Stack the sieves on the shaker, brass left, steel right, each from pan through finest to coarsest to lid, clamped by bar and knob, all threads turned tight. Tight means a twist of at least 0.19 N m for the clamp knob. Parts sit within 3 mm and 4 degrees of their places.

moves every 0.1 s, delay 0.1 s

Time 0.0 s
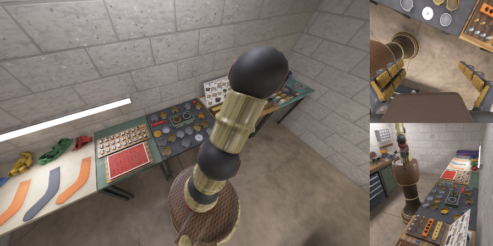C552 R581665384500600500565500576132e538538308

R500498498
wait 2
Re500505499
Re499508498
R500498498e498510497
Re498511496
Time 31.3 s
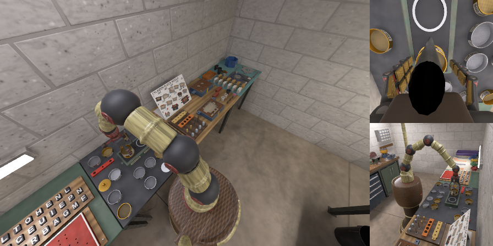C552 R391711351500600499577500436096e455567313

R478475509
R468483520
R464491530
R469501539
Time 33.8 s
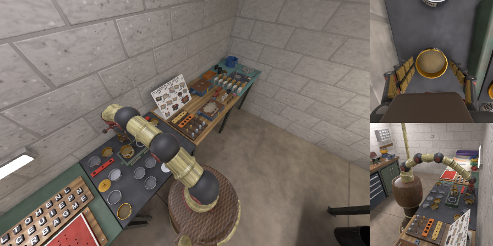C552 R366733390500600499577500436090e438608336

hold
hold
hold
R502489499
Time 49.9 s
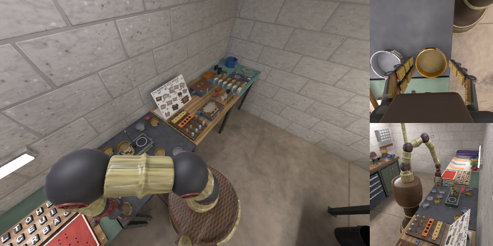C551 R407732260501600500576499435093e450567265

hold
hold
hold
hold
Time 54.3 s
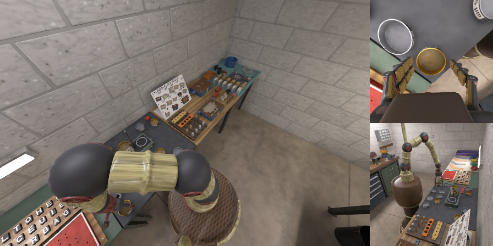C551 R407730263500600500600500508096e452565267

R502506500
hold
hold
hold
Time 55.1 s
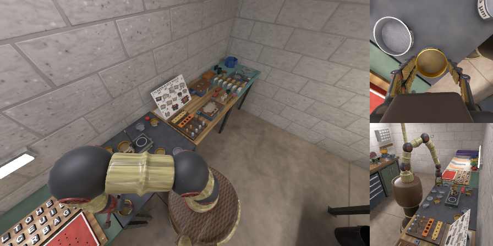C551 R407732263500600500600500508077e450567267

R501499500
R501497500
R501488500
R501477503
R500466514
R499459526500502500500
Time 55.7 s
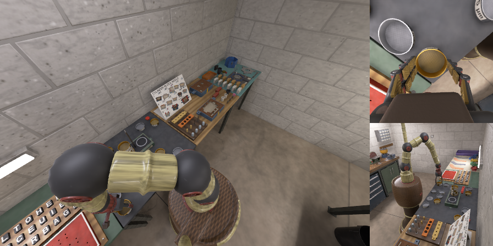C551 R407728263500600500600500508077e454564268

R496459536500506500500
R494464543500510499500
R491468546500513499500
R490470547501515500500
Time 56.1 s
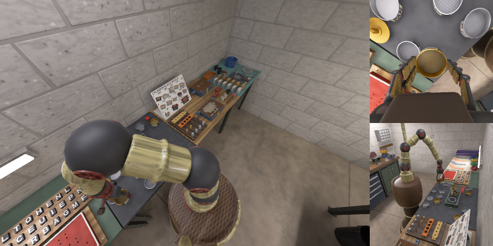C551 R405712278499600499600501500077e462555276

R491472548501516500500
R491472549501517500500
R491473550501517500500
R490474551501517500500
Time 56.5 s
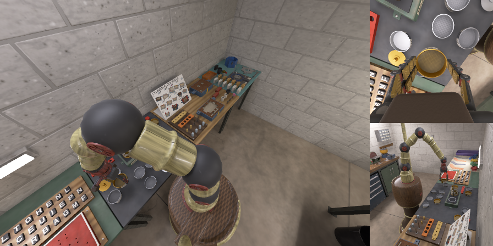C551 R401700298500600499597500477077e468550285

R491475551501517500500
R491476551501517500500
R492479552501516500500
R492482553501516500500
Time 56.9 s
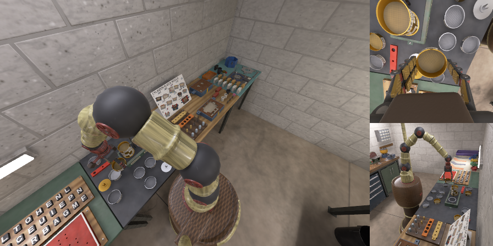C551 R397690319499600499588500453077e469549293

R492490551501513500500
R491497547501509500500
R493502539
R495503531501502500500
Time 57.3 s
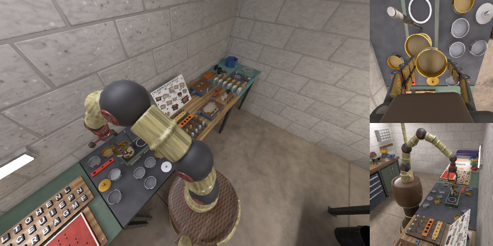C551 R392686341500600499578500437077e466552302

R498502521
R499501513
hold
R501499502
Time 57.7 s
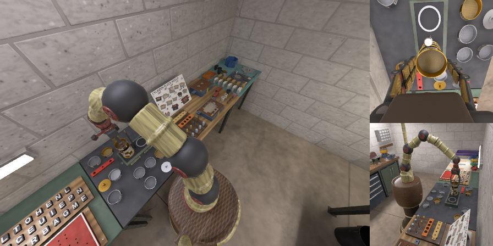C552 R391687350500600500576500435077e464556307

hold
hold
R502504499
R502509499
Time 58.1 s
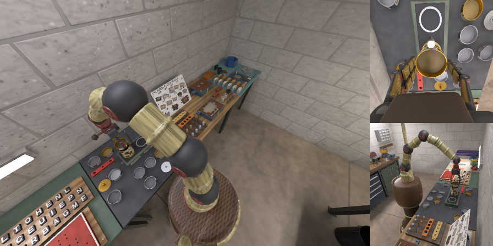C551 R391688351500600500576500435077e464556307

R502510499
R501506500
R502504500
R502503500500500501518
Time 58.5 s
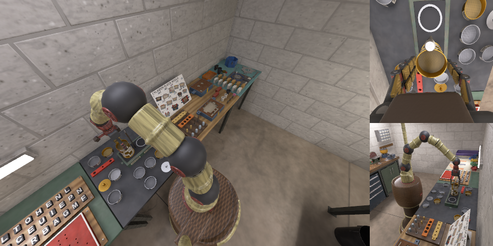C551 R391692351500600500576500435077e462558308

R502502500
hold
hold
hold
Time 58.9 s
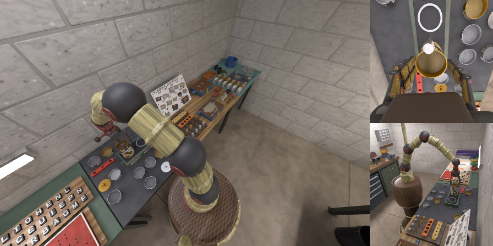C551 R391693351499600500576500435084e462558309

hold
hold
hold
R501489500
R499479499
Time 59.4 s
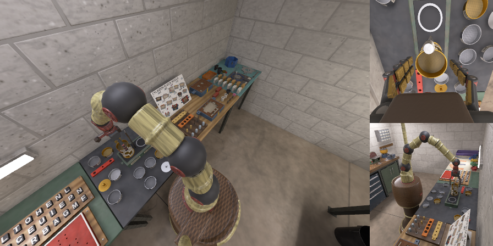C551 R391694351499600500576501435095e462558309

R490473497
R479476493
R465487490500499499500
R456500489500498499500
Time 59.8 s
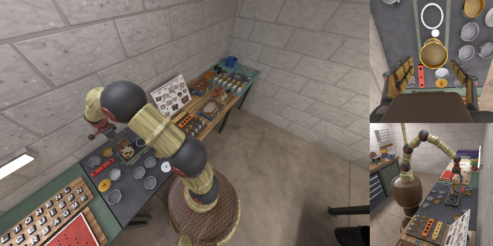C551 R387685350499600500576501435095e462556306

R456515493500497500500
R460526498500497501500
R467535503
R472539508500498502500
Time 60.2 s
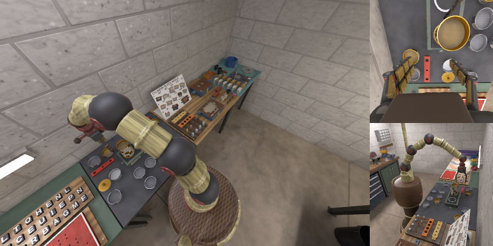C551 R367690347501600500579499438095e449567308

R475541512500497502500
R475541513500497501500
R477538512500498501500
R480535510
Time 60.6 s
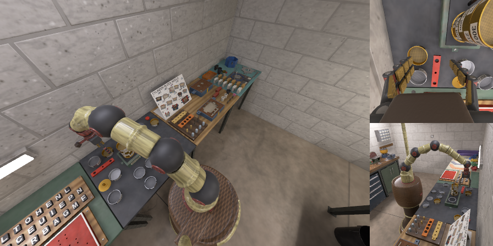C551 R356705350501600500581499441095e436584312

R484527509501499502500
R488521507
R492514506
R496509504
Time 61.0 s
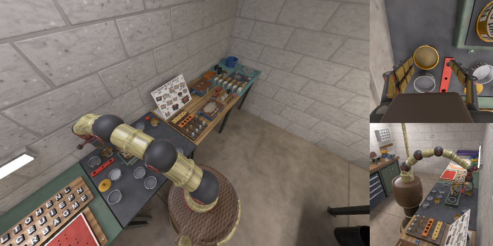C552 R347721354501600500582499443095e430598315

R498502502
hold
hold
hold
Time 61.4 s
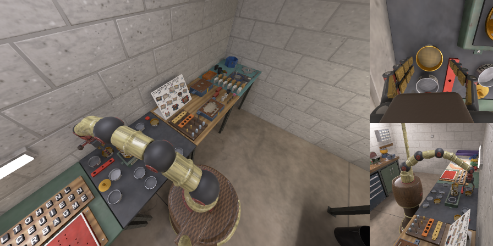C552 R345724355500600500582500443095e429601316

R500508503
R498517505500500500473
R499520503
R500515501
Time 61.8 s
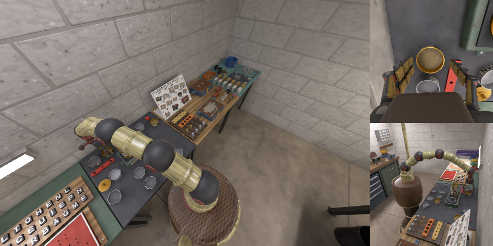C551 R344728356500600500582500443095e427605317

R503507499
R503500499
hold
hold
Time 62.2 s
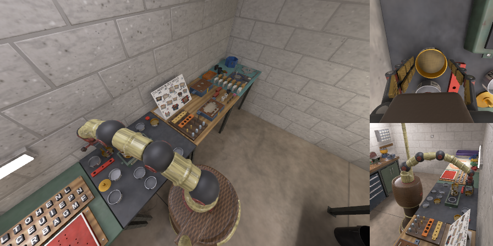C552 R344732356500600500582500443086e427608317

hold
hold
R501489500
R503477500
